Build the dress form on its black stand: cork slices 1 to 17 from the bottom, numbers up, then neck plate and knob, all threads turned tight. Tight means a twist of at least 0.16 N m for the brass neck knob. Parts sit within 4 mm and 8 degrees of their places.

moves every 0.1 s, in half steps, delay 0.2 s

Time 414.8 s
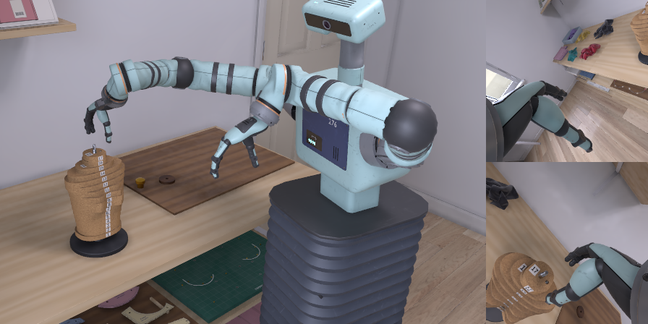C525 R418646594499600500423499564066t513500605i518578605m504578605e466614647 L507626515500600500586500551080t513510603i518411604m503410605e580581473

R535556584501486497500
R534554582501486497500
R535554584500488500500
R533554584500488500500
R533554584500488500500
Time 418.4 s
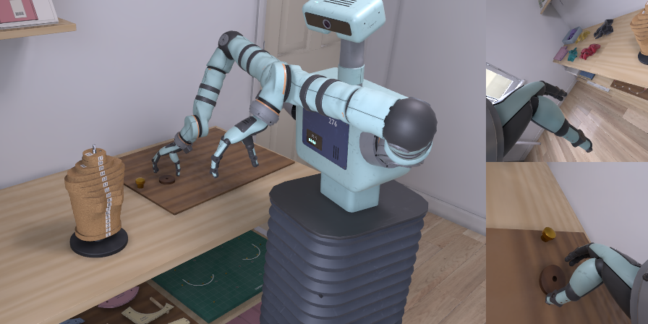C525 R452715681500600500403500525066t513500605i518578605m504579605e502606702 L507626516500600500586500551080t513510603i518411604m503410605e580581473

R502514499t500508501i500495501m500497500
R502506499t500501500i500499500m500499500
Rt500505500i500496500m500498500
Rt499499500i500500499
Rt500503500i500499500m500498500
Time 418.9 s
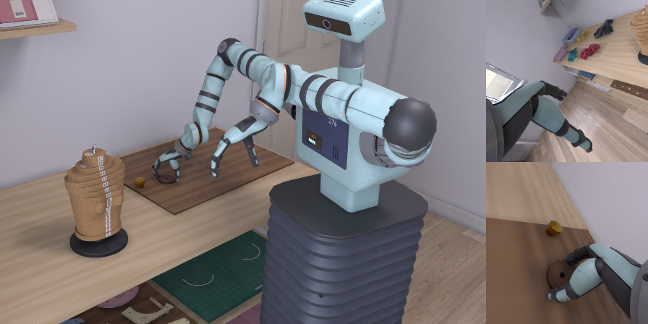C525 R452720681500600500403500525058t513505605i518574606m504576605e501612703 L507626516500600500586500551080t513510603i518411604m503410605e580581473

Rt500501500i500498500m500498500
Rt500503500i500494500m500495500
Rt500503500m500495500
Ri500495500m500495500
Rt500498500i500501500m500495500
Ri500501500m500495500
Rm500498500
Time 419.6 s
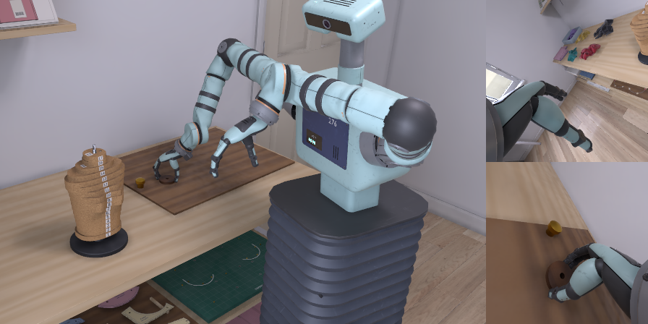C525 R452720681500600500403500525050t513507605i518569605m504569605e501613703 L507626516500600500586500551080t513510603i518411604m503410605e580581473

Rt500506500i500496500
Rt500512499i499492499
Rt500516499i499490499m500497499
Rt501513499i500492499m500496499
Rt501514499i500490499m500493499
Rm500494499
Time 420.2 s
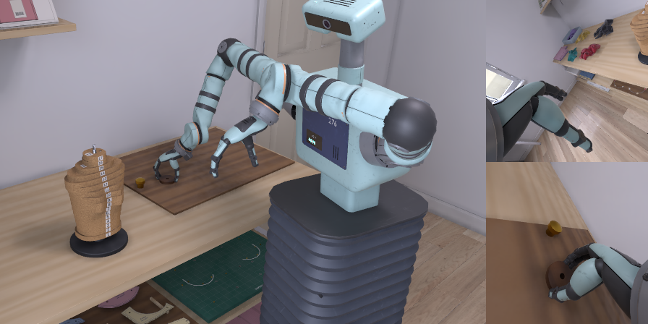C525 R452720681500600500403500525048t513508605i517568605m504568605e501613703 L507626516500600500586500551080t513510603i518411604m503410605e580581473

hold
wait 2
Re512508509
Re519516514
Re523518517
Re526524518
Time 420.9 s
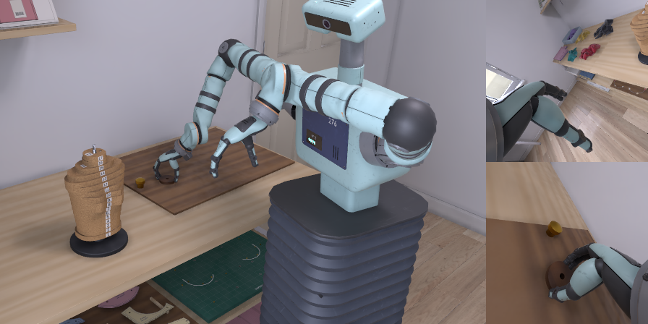C525 R452720681500600500403500525047t513507605i518567605m504567605e502613704 L507626516500600500586500551080t513510603i518411604m503410605e580581473

R502496499e535532522
Re544542526 Le497504499
R502496499e550550527
Re557564523
Re564574520
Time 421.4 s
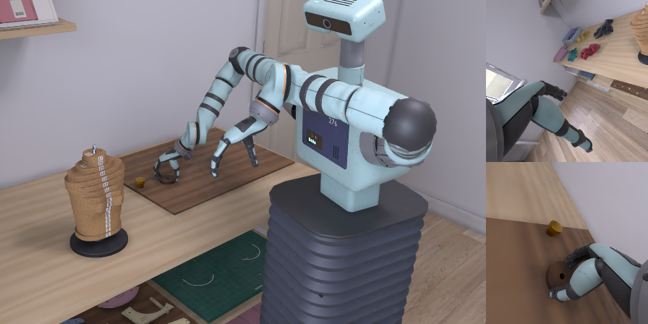C525 R452720681500600500403500525047t513507605i518567605m504567605e511620709 L507626516500600500586500551080t513510603i518411604m503410605e580581473

Re566582511
Re567590502
R502496499e560586492
Re535552492
hold
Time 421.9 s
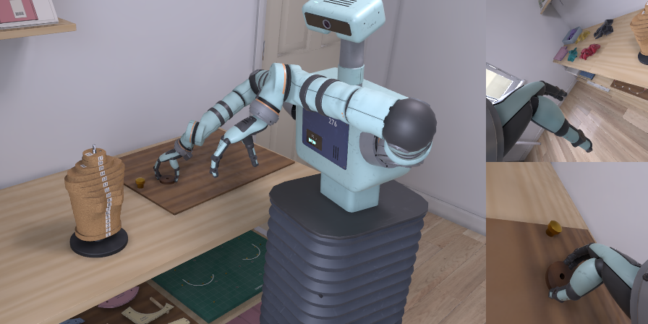C525 R452720681500600500403500525047t513507605i518567605m504567605e528640714 L507626516500600500586500551080t513510603i518411604m503410605e580581473

hold
hold
R502492499
R503472501
R502448499
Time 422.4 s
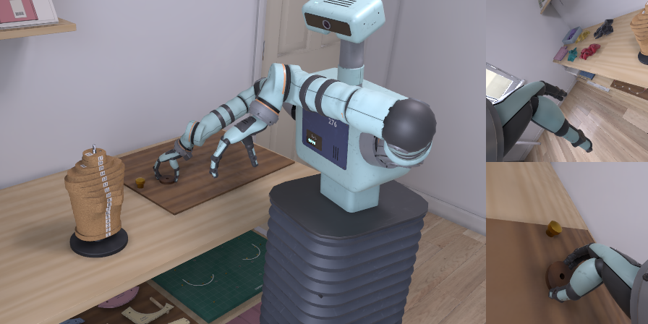C525 R451719681500600500403500525047t513507605i518567605m504567605e532647713 L507626516500600500586500551080t513510603i518411604m503410605e580581473

R498434497
R487432493
R460434486
R435436479
R425438476
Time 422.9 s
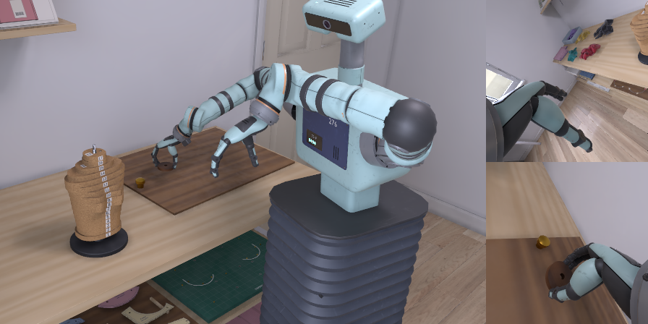C525 R449705680500600500403500525047t513507605i518567605m504567605e531638715 L507626516500600500586500551080t513510603i518411604m503410605e580581473

R421438473502500499500
R419438474
R422436475500500500500
R426434470
R432430464500500500500
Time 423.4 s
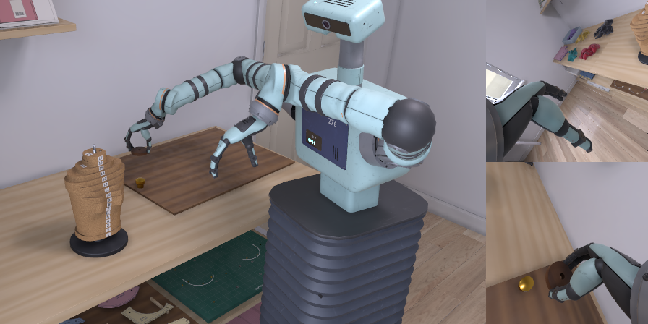C525 R427689673501600500403501525047t513507605i518567605m504567605e512629709 L507626516500600500586500551080t513510603i518411604m503410605e580581473

R442426454
R455422445
R477422435500500500500
R498422430
R516424427
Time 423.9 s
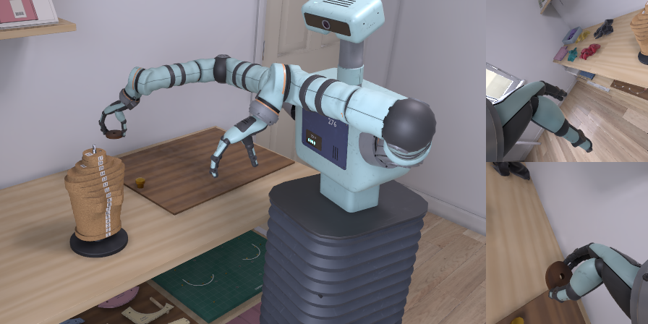C525 R411671661502600501403502525047t513507605i518567605m504567605e496626699 L507626516500600500586500551080t513510603i518411604m503410605e580581473

R532430425
R541434425499500498500
R545438425
R543440421
R538442420
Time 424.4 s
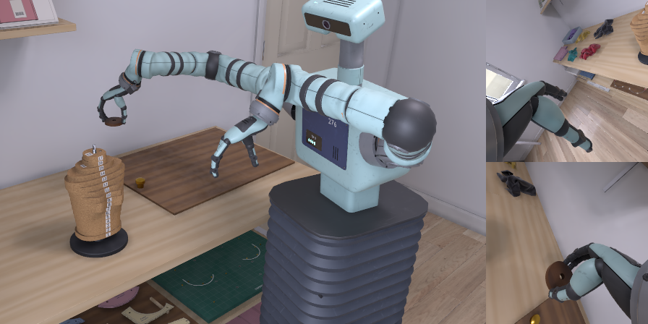C525 R417652641503600501403502525047t513507605i518567605m504567605e487621692 L507626516500600500586500551080t513510603i518411604m503410605e580581473

R527448412
R516456406501498497500
R501464403
R488472401
R480480402e459508397
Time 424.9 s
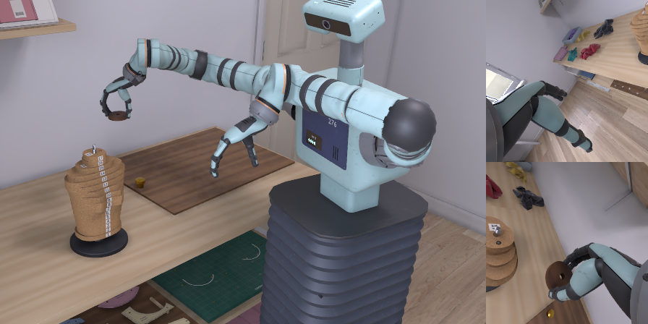C525 R424639617504600501403503525047t513507605i518567605m504567605e477618678 L507626516500600500586500551080t513510603i518411604m503410605e580581473

R473488405498500501500
R474494421
R481496442
R491496471
hold
